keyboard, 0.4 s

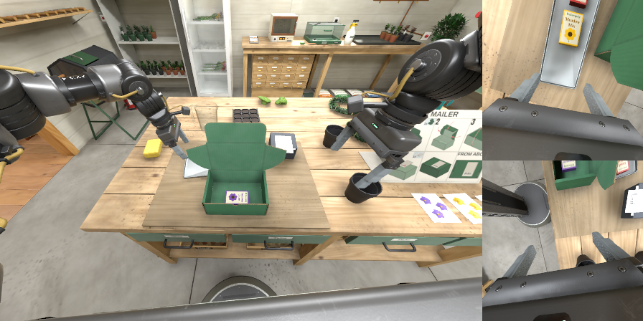R 262 293 261, -20 98 -2, -8 0 100, 110. L -227 441 475, 28 96 4, 15 -1 -99, 85. Base. Camera 580, 0 74 68, 100 0 0

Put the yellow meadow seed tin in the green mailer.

L> d83 f32 w9 q3 l2
